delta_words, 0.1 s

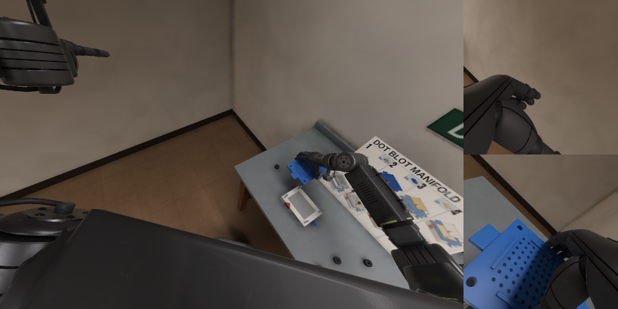R 339 622 339, 1 100 0, -52 1 85, 81, tips 14 -20 98, 18 98 99, 4 98 101, -10 98 98, -23 90 84. L -338 167 387, 11 45 89, 99 -4 -10, 81, tips 13 10 103, 18 -89 104, 3 -89 105, -11 -90 102, -24 -88 86. Base. Camera 746, 0 83 55, 100 0 0

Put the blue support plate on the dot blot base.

R left 2 down 3 near 16 ccw 12 tipleft 1t497504501i500490504m500494502r501494502l500500500 L right 0 B500500500
